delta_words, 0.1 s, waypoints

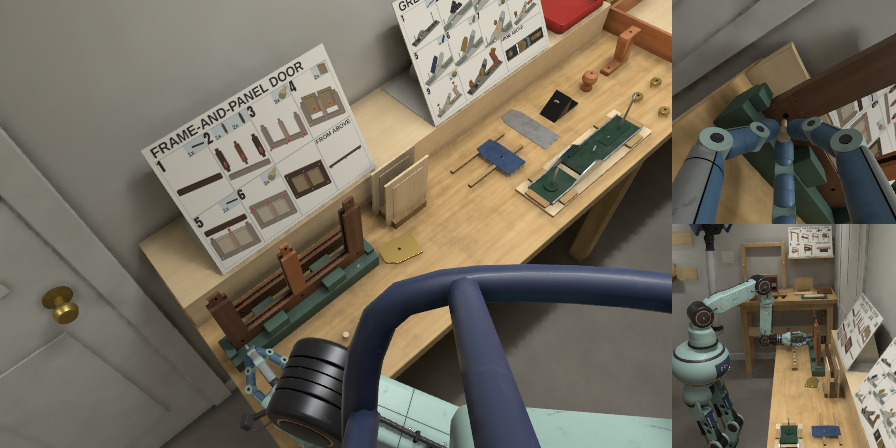R -257 978 367, -63 6 77, 65 -50 57, 9, tips 0 -13 146, 10 6 146, -10 6 146. Base. Camera 1890, -8 82 56, 100 10 0

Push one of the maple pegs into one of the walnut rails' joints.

R left 4 away 6 tipaway 0 close 9t500506497i492495496m508495495 B500500500
